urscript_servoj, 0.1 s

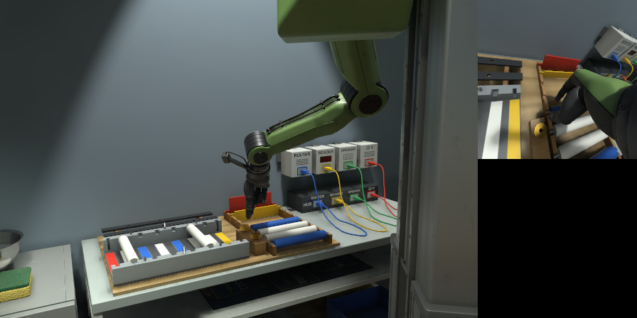R joints -27 37 95 -67 110, 268 -467 83, 13 8 -99, 1 -100 -8, 16, tips 15 25 125, 15 68 126, 6 44 74, -10 40 66. Torso joints 925. Base. Camera 66 615 437, 21 -96 -18, -98 -20 -3
servoj([-0.4703, 0.6537, 1.6616, -1.1636, 1.9187])
rq_move(213)
set_thumb([0.015, 0.025, 0.125])
set_index([0.015, 0.068, 0.126])
set_middle([0.006, 0.044, 0.074])
set_ring([-0.010, 0.040, 0.066])
set_torso([0.925])
set_base([0.000, 0.000, 0.0000])

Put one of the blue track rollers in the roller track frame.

servoj([-0.5477, 0.7113, 1.6456, -1.0283, 1.8426])
set_middle([0.006, 0.044, 0.073])
set_ring([-0.010, 0.040, 0.065])
set_base([0.000, 0.000, -0.0001])
